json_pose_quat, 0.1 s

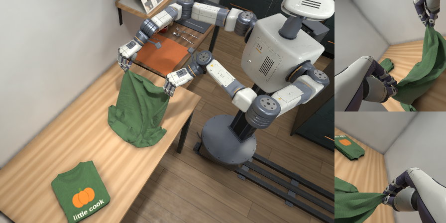R 707 -317 1076, 30 6 -95, 94 18 31, 0, tips 17 40 126, 24 54 126, 6 51 127, -13 47 122, -27 48 109. L 586 -103 1078, 30 -4 -95, -94 14 -30, 0, tips 15 -37 125, 21 -52 126, 4 -52 126, -12 -47 122, -27 -49 110. Base. Camera 975 471 1917, -32 -46 -83, -87 48 7
{"right": {"position": [0.707, -0.317, 1.076], "rotation": [0.098, 0.629, 0.762, 0.119], "gripper": 0.000, "thumb": [0.017, 0.040, 0.126], "index": [0.024, 0.054, 0.126], "middle": [0.006, 0.051, 0.127], "ring": [-0.013, 0.047, 0.122], "little": [-0.027, 0.048, 0.109]}, "left": {"position": [0.586, -0.103, 1.078], "rotation": [0.101, -0.647, 0.747, -0.116], "gripper": 0.000, "thumb": [0.015, -0.037, 0.125], "index": [0.021, -0.052, 0.126], "middle": [0.004, -0.052, 0.126], "ring": [-0.012, -0.047, 0.122], "little": [-0.027, -0.049, 0.110]}, "base": [0.000, 0.000, 0.000]}

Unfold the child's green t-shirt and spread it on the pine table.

{"right": {"position": [0.707, -0.317, 1.086], "thumb": [0.018, 0.075, 0.109], "index": [0.019, 0.035, 0.117], "middle": [0.005, 0.039, 0.121], "little": [-0.027, 0.049, 0.109]}, "left": {"position": [0.586, -0.103, 1.087], "thumb": [0.019, -0.071, 0.110], "index": [0.019, -0.032, 0.117], "middle": [0.005, -0.041, 0.120], "little": [-0.027, -0.049, 0.109]}}
